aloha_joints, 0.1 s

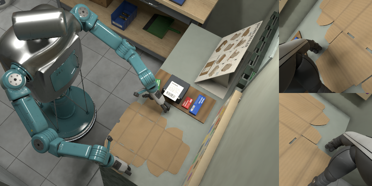R joints 65 25 -29 71 42 -83 22, 659 -241 876, -16 20 -97, 99 1 -16, 96, tips 15 -11 124, 21 103 125, 4 104 125. L joints 66 13 -40 77 23 -93 32, 638 142 867, -15 7 -99, -99 -1 15, 96, tips 15 28 114, 21 -121 114, 4 -122 115. Torso joints 237. Base. Camera 815 -506 2209, -19 43 -88, 85 52 8
[1.156, 0.224, -0.706, 1.339, 0.410, -1.618, 0.562, 1.00, 0.015, 0.028, 0.114, 0.021, -0.121, 0.114, 0.004, -0.122, 0.115, 1.130, 0.440, -0.499, 1.243, 0.740, -1.446, 0.376, 1.00, 0.015, -0.011, 0.124, 0.021, 0.103, 0.125, 0.004, 0.104, 0.125, 0.237, 0.000, 0.000, 0.000]

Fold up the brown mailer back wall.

[1.134, 0.235, -0.706, 1.394, 0.406, -1.643, 0.580, 1.00, 0.015, 0.028, 0.113, 0.021, -0.122, 0.114, 0.004, -0.122, 0.115, 1.096, 0.460, -0.486, 1.305, 0.745, -1.464, 0.406, 1.00, 0.015, -0.011, 0.124, 0.021, 0.105, 0.125, 0.004, 0.104, 0.125, 0.237, 0.000, 0.000, 0.000]
